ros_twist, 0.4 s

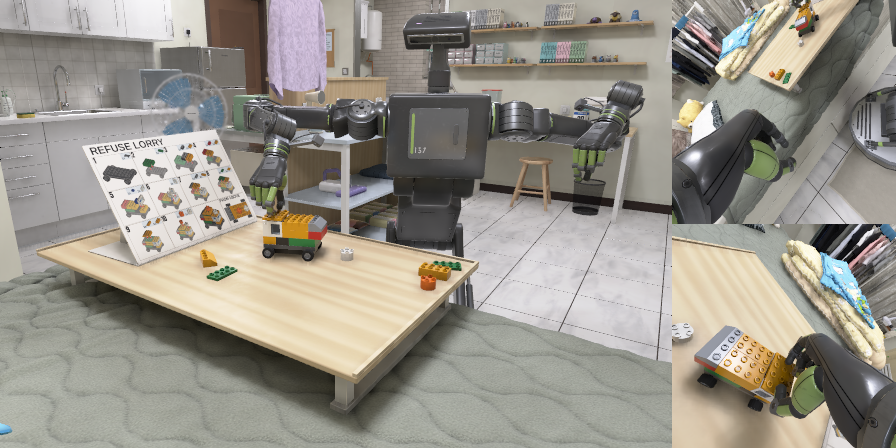R 415 -396 210, 0 0 -100, 100 -7 0, 20, tips 17 22 106, 17 71 108, 6 44 75, -10 40 66, -21 39 60. L 235 358 287, -1 1 -100, -65 76 1, 8, tips 15 -31 125, 15 -63 125, 6 -44 75, -10 -40 66, -22 -39 59. Base. Camera 1512 -102 529, -95 -13 -29, -13 99 0

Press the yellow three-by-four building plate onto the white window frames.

right_twist: {linear: {x: -0.006, y: 0.002, z: -0.027}, angular: {x: 0.00, y: 0.00, z: 0.00}}
right_gripper: {position: 0.007}
right_thumb: {thumb_x: 0.001, thumb_y: 0.021, thumb_z: -0.004}
right_index: {index_x: 0.004, index_y: -0.021, index_z: -0.006}
right_middle: {middle_x: 0.000, middle_y: 0.000, middle_z: -0.011}
right_ring: {ring_x: 0.000, ring_y: 0.000, ring_z: -0.011}
right_little: {little_x: -0.001, little_y: 0.000, little_z: -0.008}
left_twist: {linear: {x: -0.001, y: 0.002, z: 0.000}, angular: {x: 0.00, y: 0.00, z: 0.00}}
left_gripper: {position: 0.008}
left_thumb: {thumb_x: 0.000, thumb_y: 0.000, thumb_z: 0.000}
left_index: {index_x: 0.000, index_y: 0.000, index_z: 0.000}
left_middle: {middle_x: 0.000, middle_y: 0.000, middle_z: 0.000}
left_ring: {ring_x: 0.000, ring_y: 0.000, ring_z: 0.000}
left_little: {little_x: 0.000, little_y: 0.000, little_z: 0.000}
cmd_vel: {linear: {x: 0.000, y: 0.000}, angular: {z: 0.000}}
